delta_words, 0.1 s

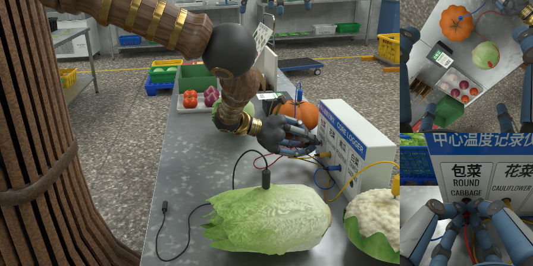R 327 508 1020, 94 34 1, -23 67 -71, 7, tips 0 -13 178, 14 0 179, 0 14 179, -13 0 179. L 252 114 1286, 0 100 0, -5 0 -100, 195, tips 0 110 179, 110 0 179, 0 -110 179, -110 0 179. Camera 571, -2 41 91, 100 5 0

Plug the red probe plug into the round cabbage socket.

R right 9 down 1 tipaway 0 close 7t500531476i456500462m500454461r546500461 L right 0 tipaway 0
